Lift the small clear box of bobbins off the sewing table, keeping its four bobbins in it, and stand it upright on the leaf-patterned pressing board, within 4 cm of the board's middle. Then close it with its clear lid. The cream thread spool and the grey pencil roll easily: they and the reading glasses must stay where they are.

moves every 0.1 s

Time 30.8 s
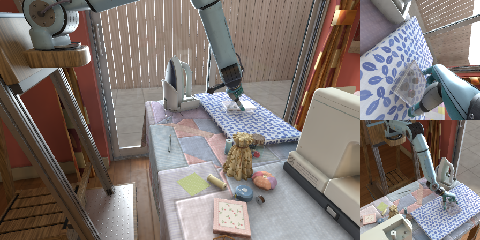C526 R577594478552585503494500600067t512493624i515606624m506544567r490541560l478541554e507467436

Ri501500500m500499505r500500503l501498503
Ri500499500r500500503l500499504
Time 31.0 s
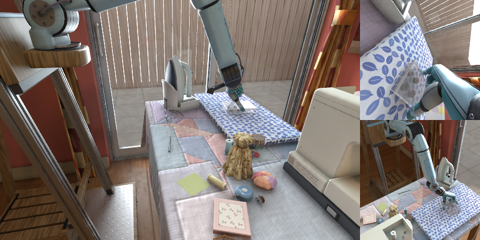C526 R577594478552585503494500600071t513488623i515605624m506544570r490541561l478540556e507467436

Rt502500500m500500504l500499503
Rt501500500r500500502l500500502
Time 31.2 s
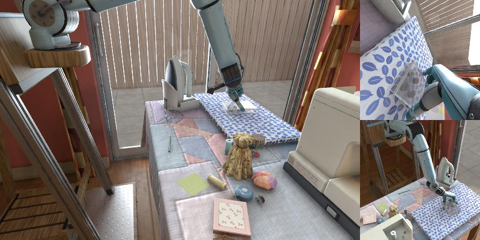C526 R577594478552585503494500600070t514488623i515603625m506543573r490541563l478539558e507467436

Ri500503499
Ri500505498r500500502
hold
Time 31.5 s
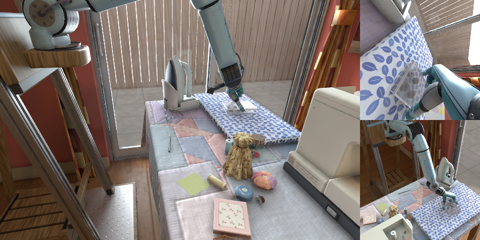C526 R577594478552585503494500600070t515488623i515603625m506544574r490541564l478539559e507467436

Ri500503499r500499501
R499495500i500502499r500499501
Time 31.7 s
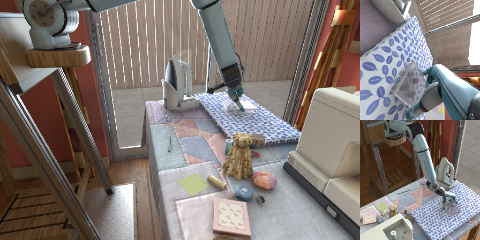C526 R577594478552585503494500600071t515488623i515605624m506544574r490541565l479539559e507467436

R499487500
R497476499l500500501
